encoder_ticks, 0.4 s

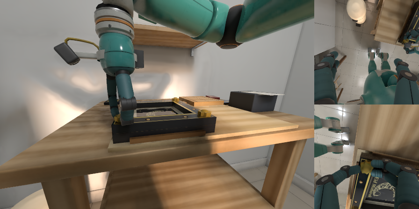R joints 112 49 -68 122 94 -94 92, 388 -45 848, 0 0 -100, 99 10 0, 20, tips 0 -21 130, 12 17 130, -12 16 130. L joints 149 83 -76 120 -50 103 -15, 359 192 1069, 0 0 -100, 0 -100 0, 126, tips 0 75 145, 12 -74 147, -12 -74 147. Torso joints 353. Base. Camera 178 -35 926, 91 -36 -22, -37 -93 0
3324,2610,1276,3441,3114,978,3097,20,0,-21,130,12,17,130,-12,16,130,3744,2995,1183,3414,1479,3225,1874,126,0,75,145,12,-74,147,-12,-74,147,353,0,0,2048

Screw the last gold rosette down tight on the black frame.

3341,2617,1256,3442,3125,999,3699,5,0,-12,126,12,8,126,-12,9,127,3745,2994,1184,3413,1480,3227,1874,126,0,75,145,12,-74,147,-12,-74,147,352,0,0,2048
